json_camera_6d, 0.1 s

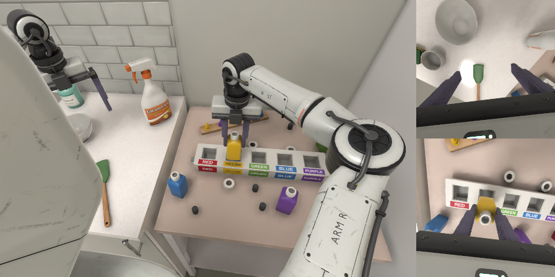R 84 11 703, 5 66 75, 99 7 -13, 45. L -372 -71 671, 5 65 76, 84 -44 32, 128. Base. Camera 1538, -6 -65 -76
{"right": {"position": [0.084, 0.011, 0.703], "rotation": [0.133, -0.748, 0.650, 0.990, 0.065, -0.127], "gripper": 0.045}, "left": {"position": [-0.372, -0.071, 0.671], "rotation": [-0.546, -0.616, 0.568, 0.836, -0.443, 0.323], "gripper": 0.128}, "base": [0.000, 0.000, 0.000]}

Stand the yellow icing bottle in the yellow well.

{"right": {"position": [0.087, 0.004, 0.719], "rotation": [0.146, -0.752, 0.643, 0.988, 0.073, -0.139], "gripper": 0.042}, "left": {"position": [-0.372, -0.071, 0.670], "rotation": [-0.545, -0.616, 0.569, 0.836, -0.443, 0.322], "gripper": 0.128}, "base": [0.000, 0.000, 0.000]}
